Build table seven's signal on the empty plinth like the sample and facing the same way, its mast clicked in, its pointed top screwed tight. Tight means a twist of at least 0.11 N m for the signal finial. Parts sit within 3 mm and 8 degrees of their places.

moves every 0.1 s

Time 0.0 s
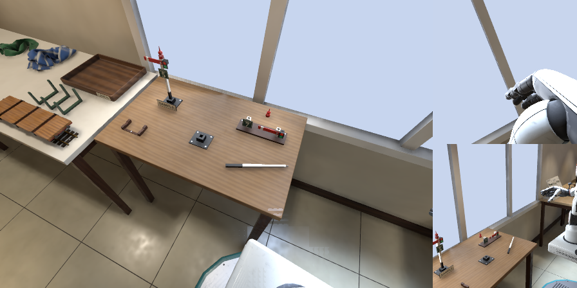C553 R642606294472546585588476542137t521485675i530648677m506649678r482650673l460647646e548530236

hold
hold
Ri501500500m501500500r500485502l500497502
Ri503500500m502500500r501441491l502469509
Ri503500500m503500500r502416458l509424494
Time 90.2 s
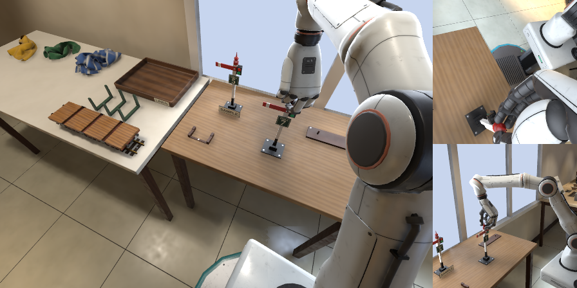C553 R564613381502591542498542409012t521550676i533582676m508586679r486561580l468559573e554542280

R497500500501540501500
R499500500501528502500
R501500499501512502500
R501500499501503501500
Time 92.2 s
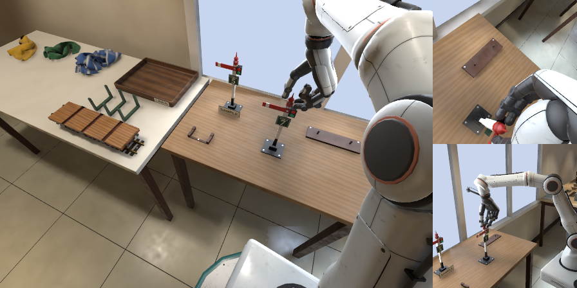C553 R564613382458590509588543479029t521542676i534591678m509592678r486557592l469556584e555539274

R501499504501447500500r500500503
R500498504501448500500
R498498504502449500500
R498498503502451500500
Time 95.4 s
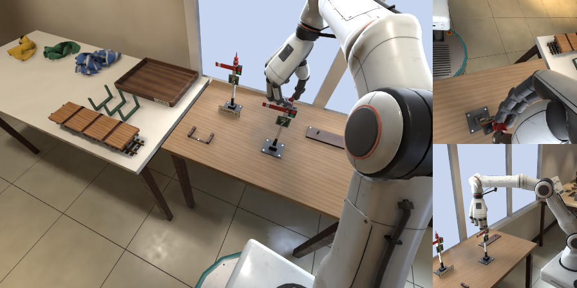C553 R563613382541591510413542476014t521550675i533584676m509588677r486557590l470556581e557545285

R501500502501536500500t502514496m499491497r500500496l501501497
R502499503501543500500t502515495m499490496r500500496l501501497
R502499503501545500500t502516495i499496499r499501496l500501497
R502500503501546499500t502517495i499495499m500489496l500501497
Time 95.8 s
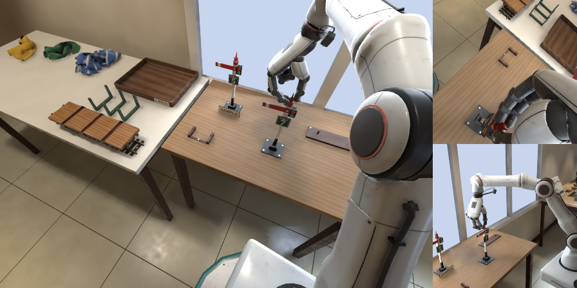C553 R563613382538591481417542537013t522551675i533583676m508587677r486557585l470558576e558545284

R503500502502545499500
R504500501502546499500t502519493i499494498m500487495r500502498l500501498
R505500500502546499500t502521493i499493498m499486495r500502498
R505500500501545499500t502522492m499486494r500502498
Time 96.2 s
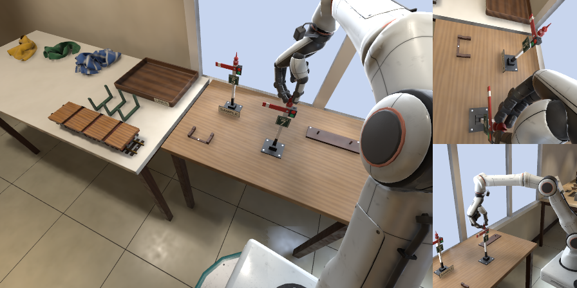C553 R563613383517591461460542581013t522551675i533583677m508586678r486559582l469559574e558542280

R505500499501546499500t502523492i498492498m499485494r500502498l500500499
R505500498501545499500t502524491i498491497r500501498
R505500497500545498500
R505500497499545498500
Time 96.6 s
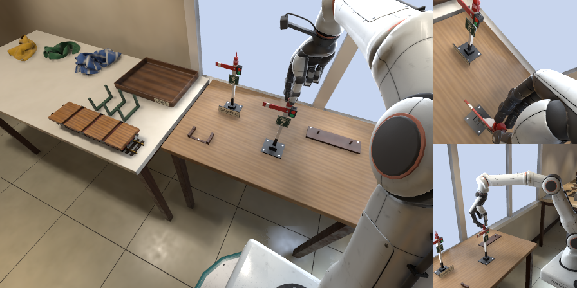C553 R564613383491591459515542590012t522551675i533582677m508586678r486560581l469559573e558540275

R504500496499546499500t501525491r499501498l501501499
R504500495500547499500
R503500495499547499500
R503501495498549499500
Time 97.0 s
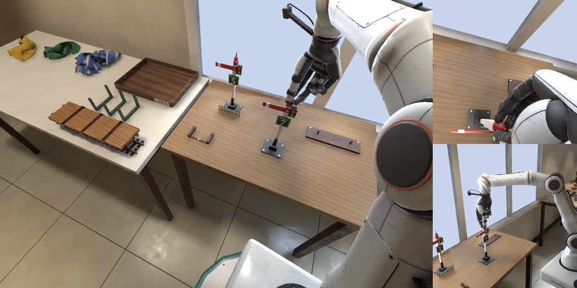C553 R564613383464591478575542551012t522551676i533582677m508586678r485561579l469560572e556538272

R502501494498549500500
R501500494499551500500
R500501494499552500500
R499501494498553501500
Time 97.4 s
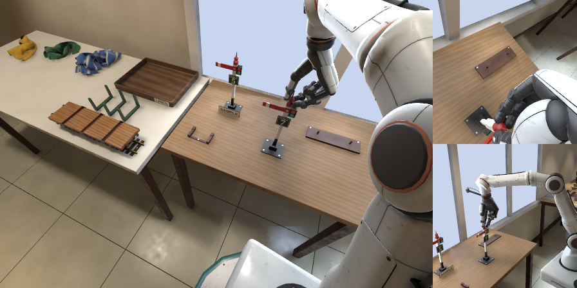C553 R564613382459591511589542482012t522551676i533582677m508586678r485561579l469560572e555538272

R499501494498549501500
R498501495498546501500
R497501496499543501500
R497501496499540502500
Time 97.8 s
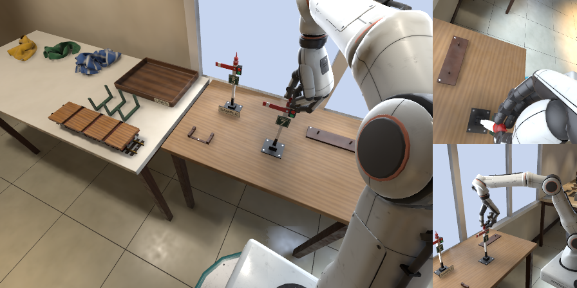C553 R564613382475591534557542429012t519550676i533580676m508586678r485561579l469560572e554540276

R497501497500536502500i499495498m500485493
R497501498500533502500
R496501498500533502500t507526490m500484493
R496501499500533502500
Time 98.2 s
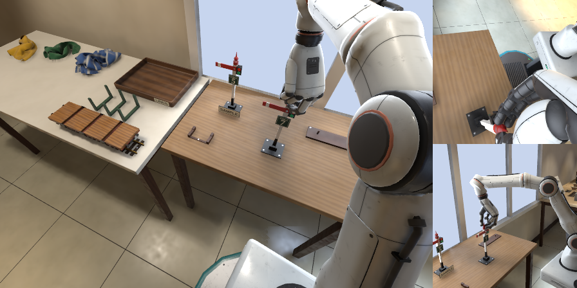C553 R564613381495591541514542410011t516551675i533579676m509587678r485561579l469560572e554542280

R496501499501530501500
R497501500501529501500t510526490i499497499m498482492
R497501500501526502500t512526490
R497501501502523502500
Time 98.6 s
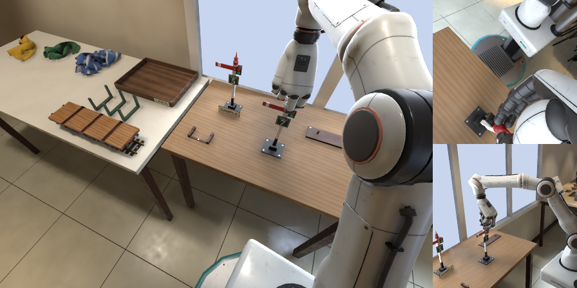C553 R564613381512591539476541412010t514552675i533579676m509588678r485561579l469560572e555544283

R498501500502515501500t514526491
R499501500502506501500
hold
hold
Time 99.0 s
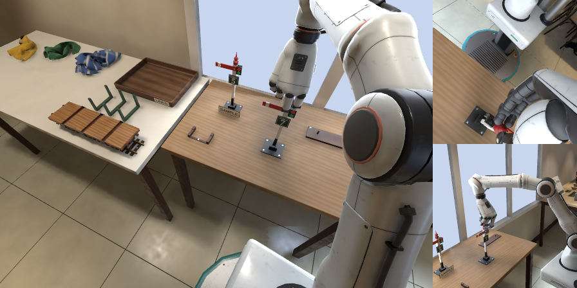C553 R564613381516591539468542415010t515552675i533579676m509588678r485561579l469560572e555544283

R500501500501500501500t510517495i499498500m500487495
R500500500t502504499i500499500m500497499l500500501
Rt500499500i500501500m500501500l500500501
R500499500t500499500i500502500m500502500l501500500
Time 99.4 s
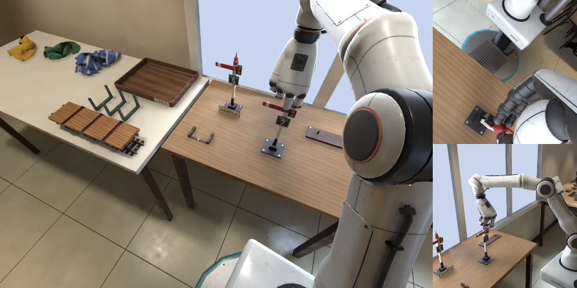C553 R564613382516591539468542415012t514551675i533579676m509589678r485561579l468560573e555544283

R499497499t501498500i500503500m500503500l501500500
R499493499t501497500i500503500m500503500
R500485497t502491501i500509501m500506500r500499502l500499502
R502478494t504486501i500515501m500511500r501495505l501497507
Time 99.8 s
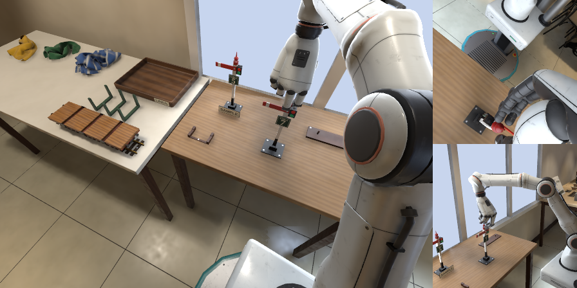C553 R564609381515591539467542415025t516545675i533587677m509594678r485560581l468559573e555544282

R504474487t505482501i500521501m500515500r500499507l501498505
R507473480t504484501i500517501m500513500r500499505l501498508
R510473471m500506500r500500503l501499506
R512477464r500501505l501498504
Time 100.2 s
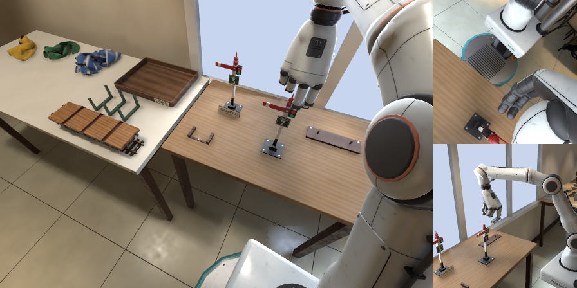C553 R567597372515590540468543416059t520527677i533606678m509608678r486558588l469556583e556539275

R512480462t501499500r500501505l501500502
R511483465r500500503l501500502
R508489475t501500500r500499502
R506494484
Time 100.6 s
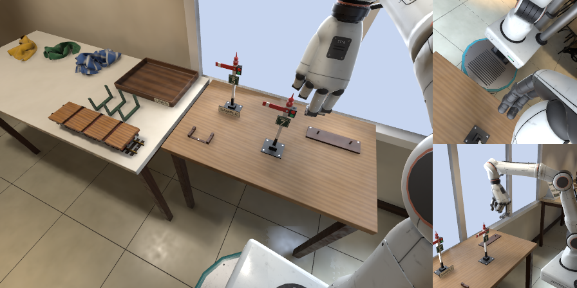C553 R571591360515590541468543416060t521526677i533607678m509608678r486558592l470555585e556534262

R503498492r500499502
hold
hold
hold
